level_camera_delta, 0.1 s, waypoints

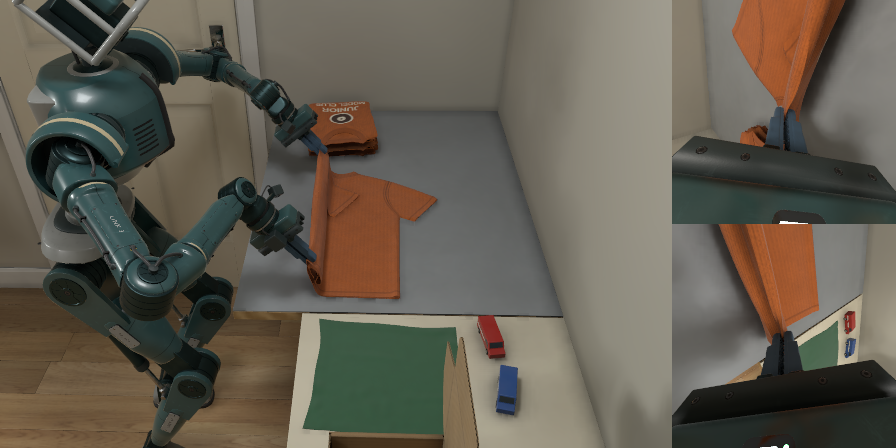R -75 906 1062, 65 76 -2, 76 -65 -4, 4. L -56 902 1490, 65 76 -3, -76 65 3, 4. Base. Camera 1799, -1 61 79, 100 2 0

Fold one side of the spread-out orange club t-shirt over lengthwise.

R470529502499499496496 L470530501500500496499 B500500500
